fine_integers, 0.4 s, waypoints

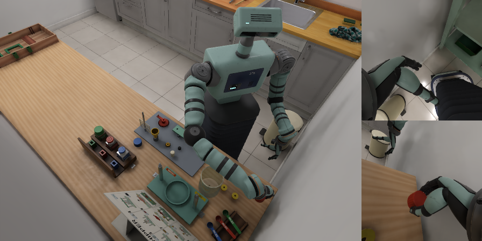R 584 -102 944, 1 0 -100, 10 99 0, 37, tips 13 13 105, 18 62 105, 3 62 105. L 308 154 755, -48 -43 -77, -69 -35 63, 81, tips 13 10 103, 18 -89 104, 3 -90 105. Base. Camera 813 -553 1896, -60 19 -78, 28 96 2
58417,-10179,94355,1613,31303,-33,3652,1317,1293,10457,1806,6213,10531,321,6198,10507,30803,15411,75503,21355,-12277,-2751,8060,1273,1029,10333,1782,-8902,10427,341,-8950,10525,0,0,0

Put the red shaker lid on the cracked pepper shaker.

55160,-14532,101806,-1834,31342,26,2186,1408,3317,10057,1710,4900,10234,360,5434,10291,30806,15419,75506,21353,-12277,-2748,8060,1268,1025,10334,1784,-8896,10429,340,-8945,10527,-8,-2,-1
